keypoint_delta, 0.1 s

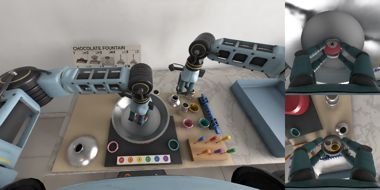R 198 435 357, 0 100 0, 23 0 97, 44, tips 19 -30 131, 19 30 131, -19 30 131, -19 -30 131. L -7 452 220, -1 100 0, 43 1 90, 33, tips 20 25 130, 19 -25 130, -19 -23 130, -19 24 130. Base. Head -3 54. Camera 644, 0 81 59, 100 0 0

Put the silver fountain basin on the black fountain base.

R500500500503500514496500485t500512498i500481495m500481496r500518496 L508526496497501486507501515t499485495i500524491m500523491r500477492 E499500
